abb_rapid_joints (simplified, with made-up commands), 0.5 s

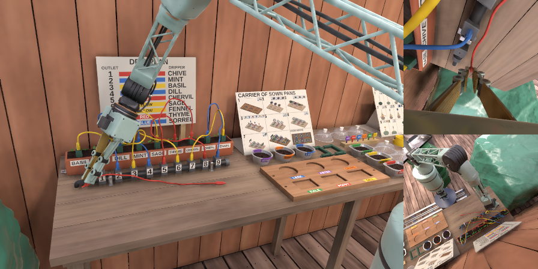R joints 64 63 81 52 43 54, 612 -766 69, 52 15 -84, -35 94 -4, 11. Torso joints 266. Base. Camera 593 164 602, -35 -85 -38, -93 36 6
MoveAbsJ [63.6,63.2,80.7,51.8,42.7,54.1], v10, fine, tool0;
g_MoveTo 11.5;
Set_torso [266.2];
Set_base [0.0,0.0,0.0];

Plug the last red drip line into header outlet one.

MoveAbsJ [57.5,60.9,77.2,20.0,39.9,74.6], v300, fine, tool0;
g_MoveTo 0.0;
Set_base [0.0,-0.1,0.0];
